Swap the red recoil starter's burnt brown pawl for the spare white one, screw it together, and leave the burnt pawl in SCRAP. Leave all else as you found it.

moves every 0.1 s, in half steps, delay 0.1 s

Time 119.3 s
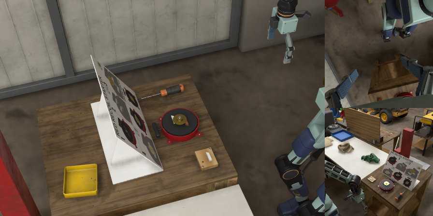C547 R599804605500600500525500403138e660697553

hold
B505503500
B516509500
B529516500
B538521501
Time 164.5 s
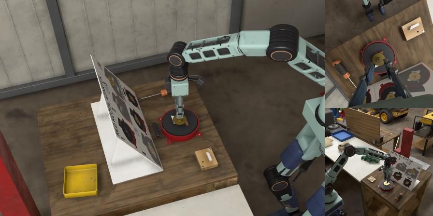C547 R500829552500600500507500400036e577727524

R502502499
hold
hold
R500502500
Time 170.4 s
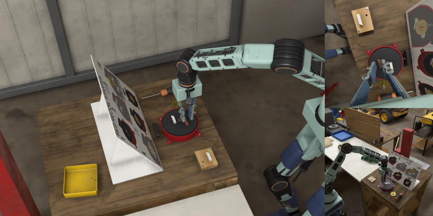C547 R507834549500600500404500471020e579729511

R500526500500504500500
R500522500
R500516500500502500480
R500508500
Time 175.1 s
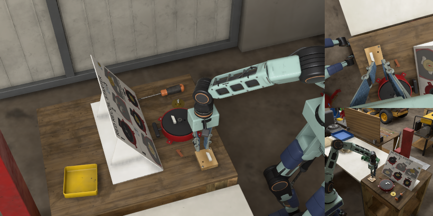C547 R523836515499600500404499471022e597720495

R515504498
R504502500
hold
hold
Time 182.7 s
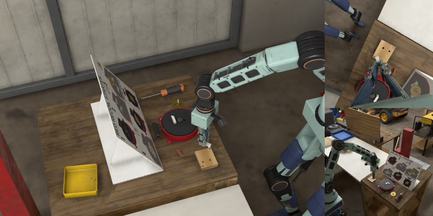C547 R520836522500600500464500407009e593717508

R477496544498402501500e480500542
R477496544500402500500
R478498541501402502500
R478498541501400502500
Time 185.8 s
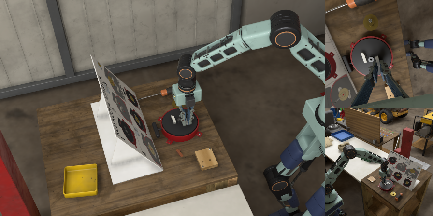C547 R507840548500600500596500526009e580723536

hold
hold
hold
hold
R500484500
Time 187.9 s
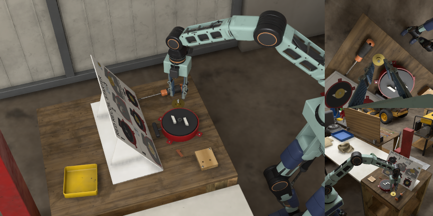C547 R500838583500600500594500466036e573733549

R500512500
R499526498
R499540498e486516496
R497542499e485518495
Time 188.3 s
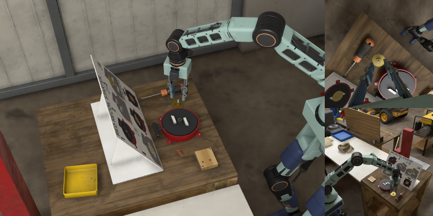C547 R500843583500600500594500466036e571735549

R497538499
R498528501500500500464
R500514500
hold
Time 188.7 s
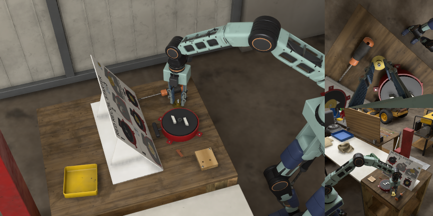C547 R499849583500600500594500466023e569738549

hold
hold
hold
hold
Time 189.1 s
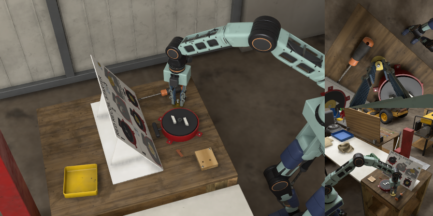C547 R499849583500600500594500466023e569737549

hold
R500484500
R500466500
R501444497
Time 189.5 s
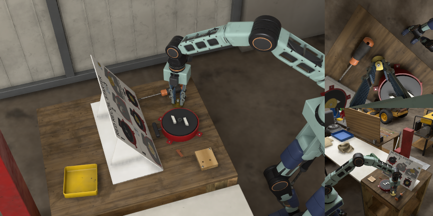C547 R499846583500600500594500466023e570736549

R500432488500502500500
R500444465500518500500
R503468442500534500500
R502488425500544500500
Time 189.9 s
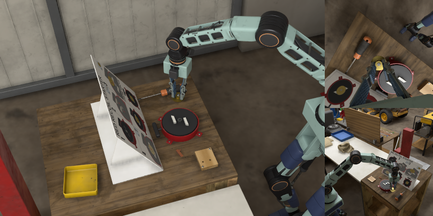C547 R499835576499600500589500454023e574729544

R504496416499548498500
R504500412499548498500
R504500416499544498500
R501500434500534500500
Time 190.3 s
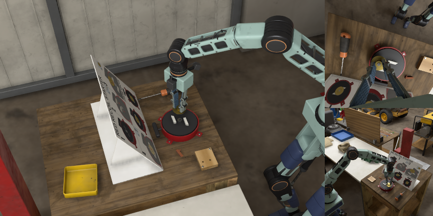C547 R500834556500600500565500424023e576727533

R501500458500524500500
R501502481499512498500
R501502495
hold
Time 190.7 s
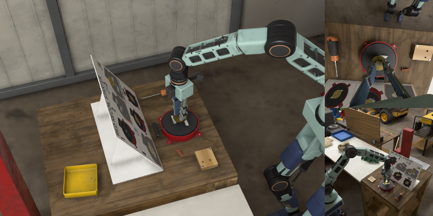C547 R500834552501600500559500419023e576726529

hold
hold
R498506501
R496514500
R496518500
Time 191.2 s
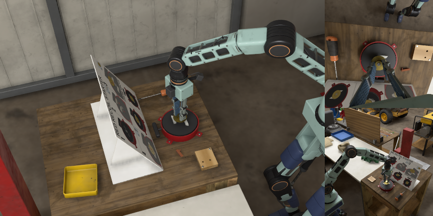C547 R500836552501600500559499419023e576727529

R498514501e496506493
R500508500
R500504500
hold
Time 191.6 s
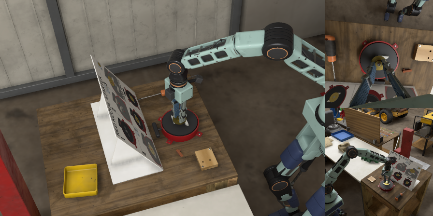C547 R500838552500600500559500419023e575728528

hold
hold
R500500500501500502513
hold
hold
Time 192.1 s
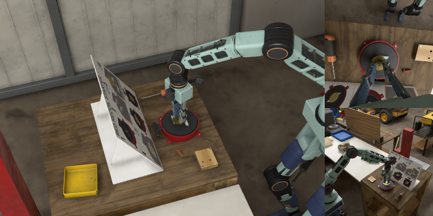C547 R500838552500600500559500419031e575728528

hold
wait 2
R500494500
R500482500
R501470513498506504519
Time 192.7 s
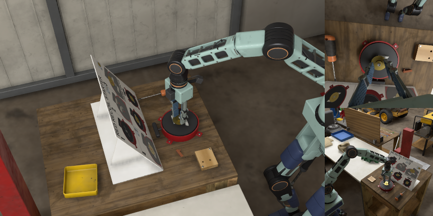C547 R500837552500600500559500419036e576727528

R502464536495512507500
R504474562492520514500
R504496583489526520500
R506508594488530523500
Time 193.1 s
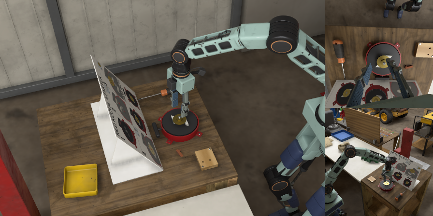C547 R500831562491600496549501413055e580722536

R504510595488530523500
R503512593487526526500
R504512597489520529500
R503512593490512531500
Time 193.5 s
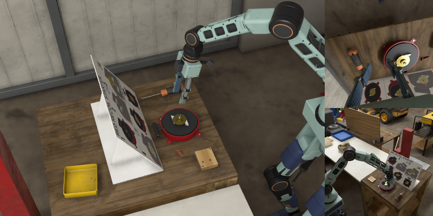C547 R502834586469595491529500404055e585720550

R503514589490506531500e526506584
R502514575491502528500e522512577
R502510552494500522500
R501506525498500513500
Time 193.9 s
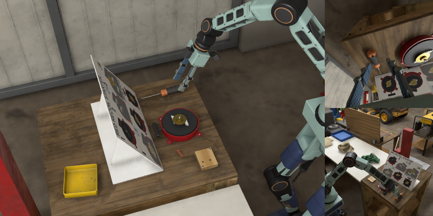C547 R503837601452587487526500403055e590722566

hold
hold
hold
R500500500
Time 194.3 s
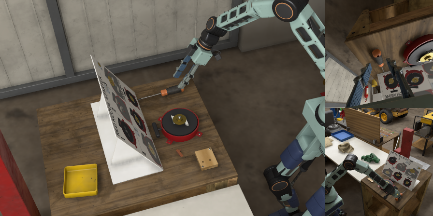C547 R503838602449585487526500403055e590722567

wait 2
R497506499496498509500
R497510499493498523500
R498516501489500537500
R496518500486500548500
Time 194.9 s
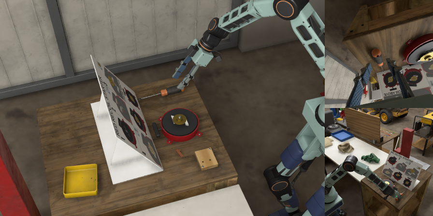C547 R502839602440578483526500404055e595724577

R496520500484500556500
R495520503484502560500e535580607
R495520503484502560500e520600597
R496520500485500557500
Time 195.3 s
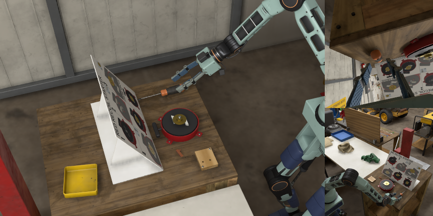C547 R501844602414546477526500403055e603740600

R498522504487502549500
R497524502490502538500e474594531
R496526498491500528500e445570497
R495526496493500520460e438554481
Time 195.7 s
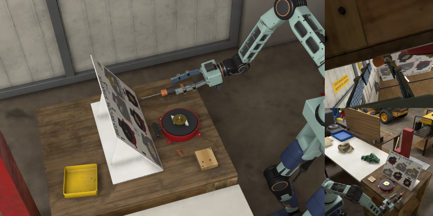C547 R500850602404511474526500403055e598760608

R497516499497500511460e459534485
R499506498500500504460
R500500500500500500460
R500500500500500500490
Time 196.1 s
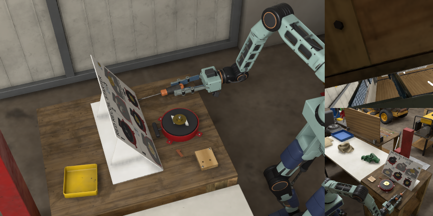C547 R500852602404506474526500403033e593764606

R500500500500500500490
R500500500500502500490
hold
hold
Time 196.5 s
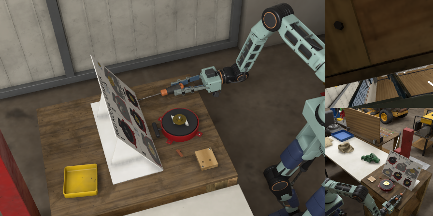C547 R500852602403506475525500403032e593764606

hold
hold
R500484500
R501464497501500497500
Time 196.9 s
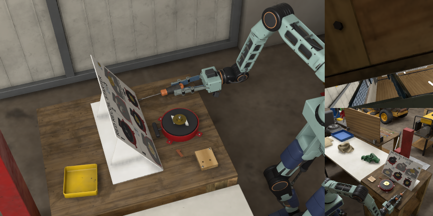C547 R500852602403506475525500403032e593763606

R511436487509498488500
R519416473517496478500
R523404461527494470500
R525408455530492468500
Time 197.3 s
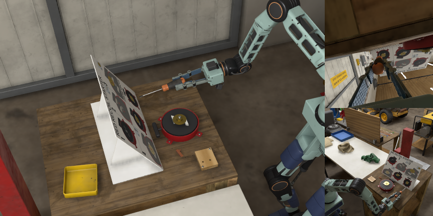C547 R503836598405520475527506404032e597736593

R521408453533490465500
R519408449535488461500
R515410443537484460500
R510414441539482459500
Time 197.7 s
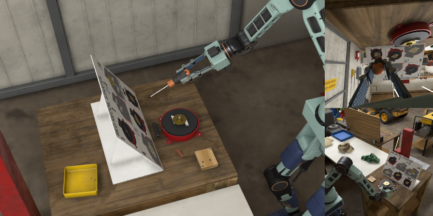C547 R507817588417551477538521410032e609709565

R502424443536480458500e540454391
R498436448532478460500e515476410
R494444446534476459500e496488430
R489454442532472456500e475500450
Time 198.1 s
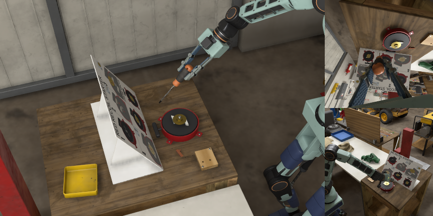C547 R507799574444581483562528427032e614702545

R483460436534468450500
R478474430533462446500
R473486426531460445500
R478496439522466455500
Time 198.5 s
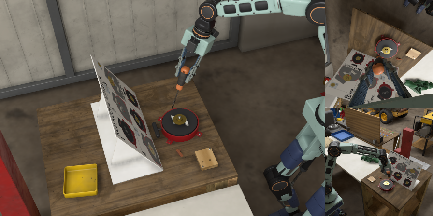C547 R503793560479597493585515449032e598709538

R484504456513476467500
R492504479506488483500
hold
R502502499
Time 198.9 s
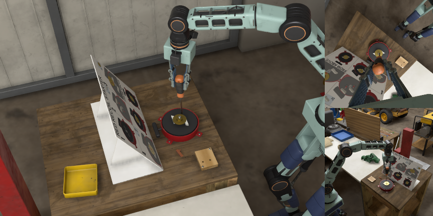C547 R500793552500600500593500464032e587717535

hold
hold
hold
R492506498500490500500
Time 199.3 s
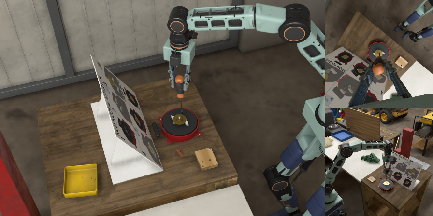C547 R500793552500600500593500464032e587717535

R484514496500482500500
R486520496500486500500
R495518499
hold
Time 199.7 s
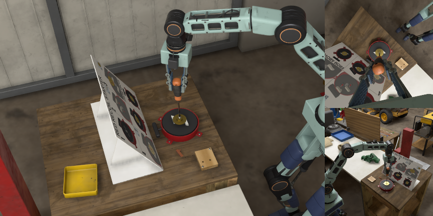C547 R498796552500600500596500472032e584719536

R500508500
hold
hold
R499510503500538500500
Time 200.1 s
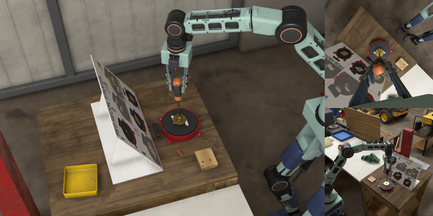C547 R498796552500600500596500472032e584719536

R499510505500578500500
R499510505502602499500
R501510506502610499500
R503510505502612499500
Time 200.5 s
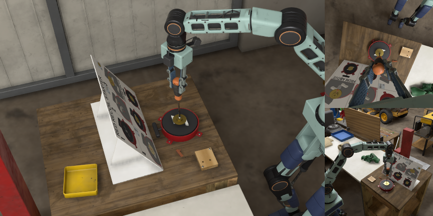C547 R498796553500600500556500417032e584719533

R506510506500614500500
R505508504500618500500e497504474
R506508503501616497500
R504508500501614497500
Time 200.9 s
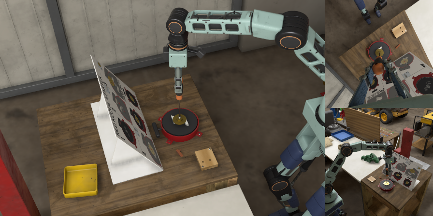C547 R499796554499600500474499403032e584720529

R507508500501616497500
R508508498500614500500
R507508496500614500500
R506508494501616497500
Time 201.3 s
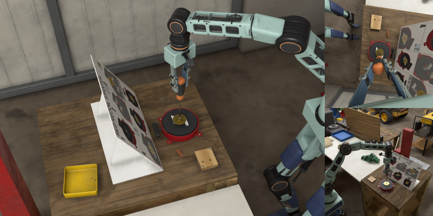C547 R501796554499600500410499457032e584720524

R503508494501614497500e491512468
R505508493499616498500e493512467
R504508491499616498500
R501508490499616498500
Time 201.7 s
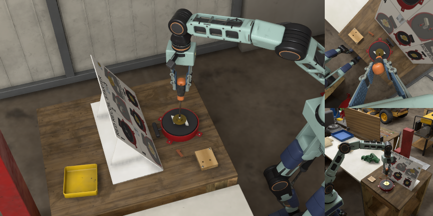C547 R502796553499600500409499541032e583722518

R498508489501612497500
R497508490499616498500
R498508492499614498500
R496508493499604498500
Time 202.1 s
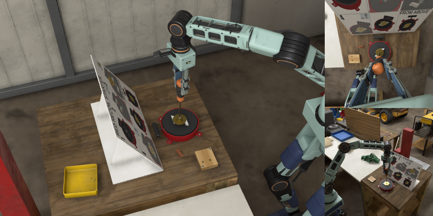C547 R501796551499600500471500596032e581725513

R496506493499590498500
R497498495499554498500e490516487
R499488498499514498500
R502486499500466500500
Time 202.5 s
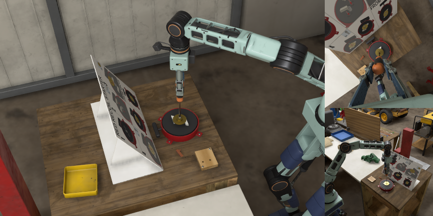C547 R501795550500600500512500599032e580728510

R505492504498424501500
R506498506498400501500
R504500507500392500500
R502500508500386500500
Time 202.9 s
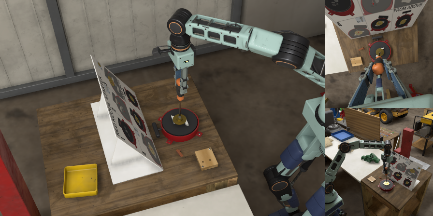C547 R502794551500600500445500584032e582724515

R502498508498386501500
R500498507499386503500
R499498505499384503500e505490520
R497498506500384500500
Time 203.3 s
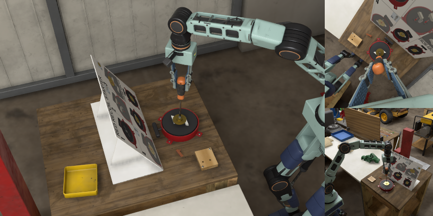C547 R502794553500600500400500501032e584721520

R494500506500384500500
R494500506500386500500
R493498504501386502500
R491498501500386500500
